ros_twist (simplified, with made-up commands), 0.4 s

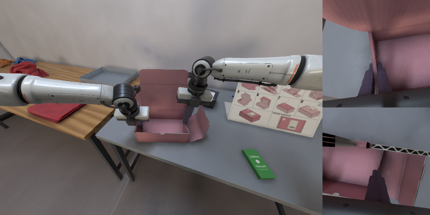R 514 -116 854, 1 9 -100, -4 -99 -9, 0. L 515 111 812, 35 -1 -94, -4 -100 0, 8. Base. Head 0 40. Camera 153 0 1237, 77 0 -64, 0 -100 0

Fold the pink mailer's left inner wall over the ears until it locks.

right_twist: {linear: {x: 0.034, y: 0.126, z: 0.107}, angular: {x: 0.43, y: -0.02, z: -0.01}}
right_gripper: {position: 0.000}
left_twist: {linear: {x: 0.000, y: 0.000, z: 0.000}, angular: {x: 0.00, y: 0.00, z: 0.00}}
left_gripper: {position: 0.000}
cmd_vel: {linear: {x: 0.000, y: 0.000}, angular: {z: 0.000}}
head: {pan: 0.00, tilt: 0.00}
